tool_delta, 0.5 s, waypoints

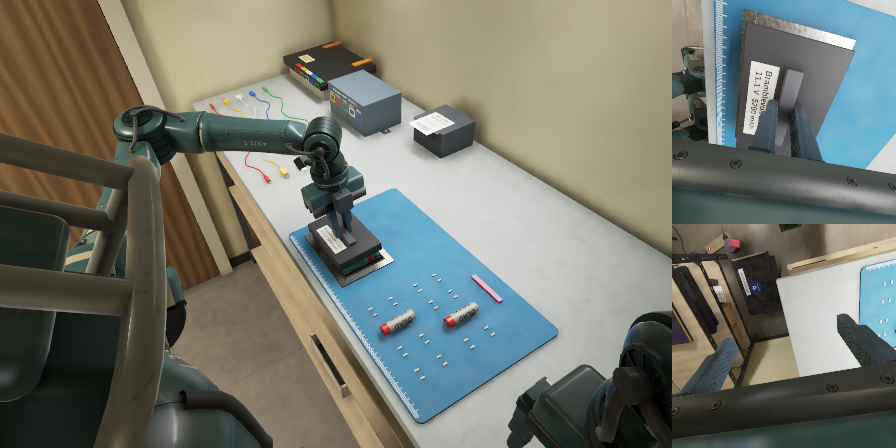R 150 395 84, 0 100 0, -48 0 88, 110. L -47 572 604, 6 100 -1, 87 -5 48, 15. Base. Camera 634, -7 68 73, 99 10 0

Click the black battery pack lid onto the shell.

R500500500 L493504513500500501493 B500500500
